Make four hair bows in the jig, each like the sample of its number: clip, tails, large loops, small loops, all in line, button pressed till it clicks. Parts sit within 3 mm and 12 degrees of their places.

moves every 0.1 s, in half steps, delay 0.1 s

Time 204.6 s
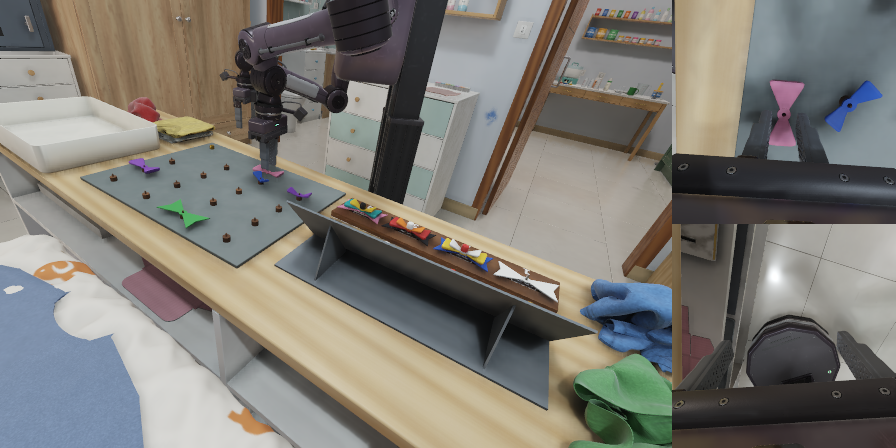C531 R426590560500600500523500597110e507563590 L465587457501600500461500408025e510497405

L501514502
hold
hold
L504498502498500501492
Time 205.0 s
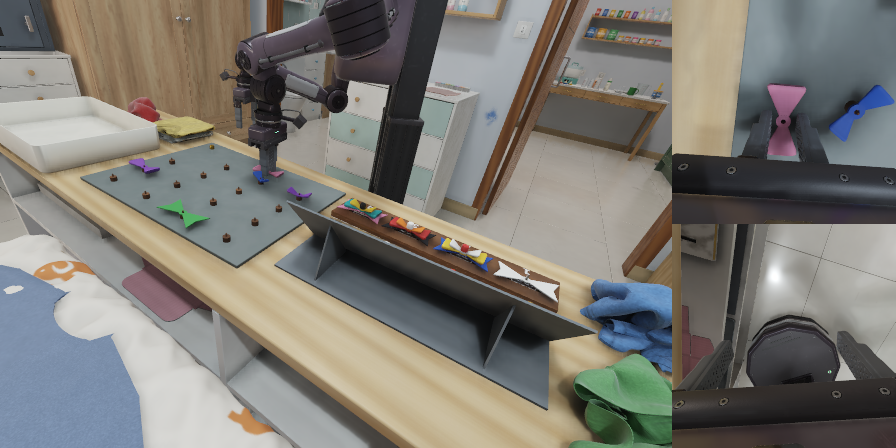C531 R426590560500600500523500597110e507563590 L464591457501600500461500408025e510498405

hold
L501500502500500500491
hold
L501498502500498500493
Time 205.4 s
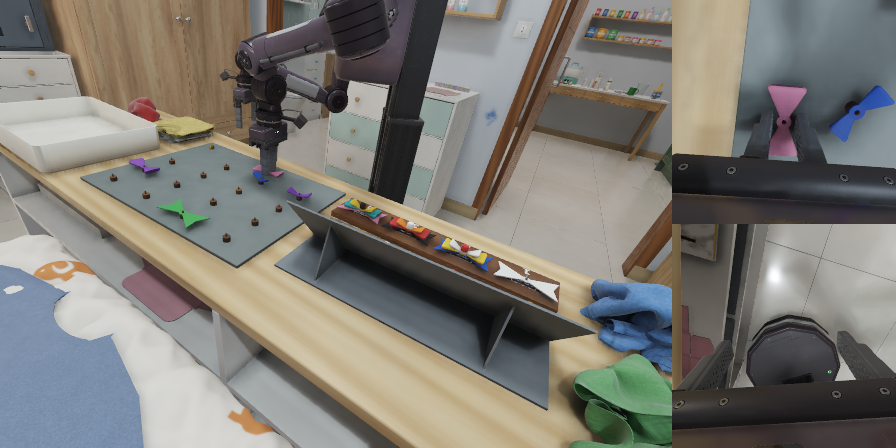C531 R426590560500600500523500597110e507563590 L465591457500600500461500408017e510498405

hold
L501498502500500500494
hold
L503498501500500500494
hold
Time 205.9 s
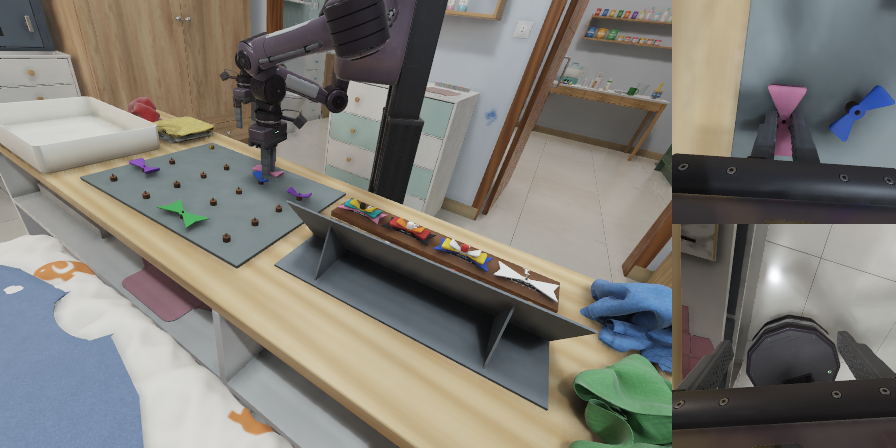C531 R426590560500600500523500597110e507563590 L464591457501600500461500408014e510498405

hold
L501486502
L501468502
L503440501
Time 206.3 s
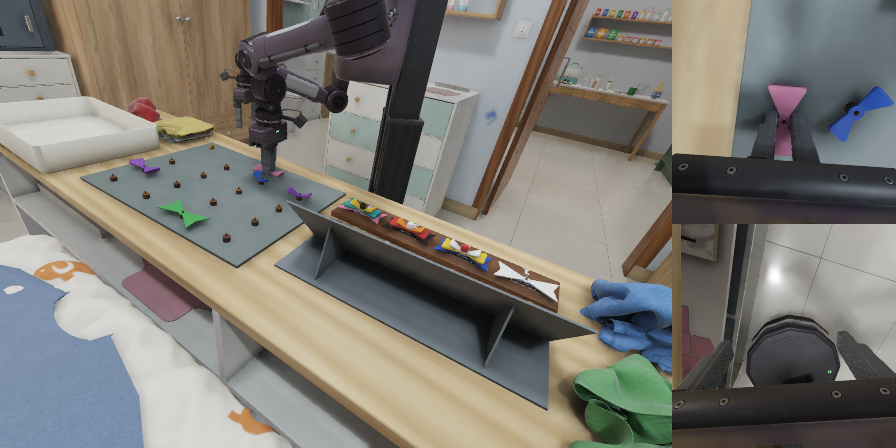C531 R426590560500600500523500597110e507563590 L465590457501600500461500408014e510497405

L506422491
L523444457498502501500
L540474425500504500500
L556492412500504500500e611444503
